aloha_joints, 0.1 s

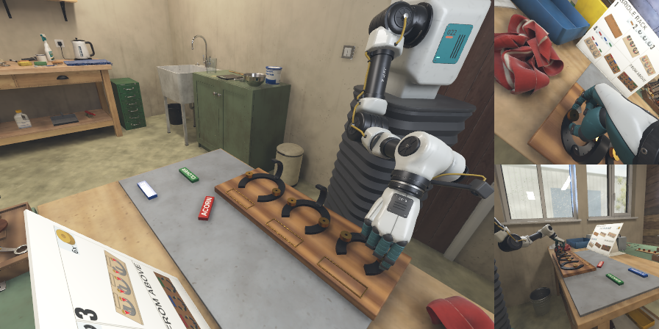R joints 21 12 82 -14 -75 43, 533 -383 57, -1 0 -100, 72 -70 0, 15, tips 10 25 124, 19 67 125, 7 44 71, -10 42 62, -21 41 56. Torso joints 442. Base. Camera 828 -712 447, -86 10 -50, 9 99 5
[0.361, 0.203, 1.427, -0.241, -1.310, 0.748, 0.16, 0.010, 0.025, 0.124, 0.019, 0.067, 0.125, 0.007, 0.044, 0.071, -0.010, 0.042, 0.062, -0.021, 0.041, 0.056, 0.442, 0.000, 0.000, 0.000]

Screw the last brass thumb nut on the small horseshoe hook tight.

[0.361, 0.204, 1.427, -0.241, -1.310, 0.748, 0.05, -0.002, 0.033, 0.124, 0.031, 0.059, 0.125, 0.007, 0.044, 0.071, -0.010, 0.042, 0.061, -0.021, 0.041, 0.055, 0.442, 0.000, 0.000, 0.000]
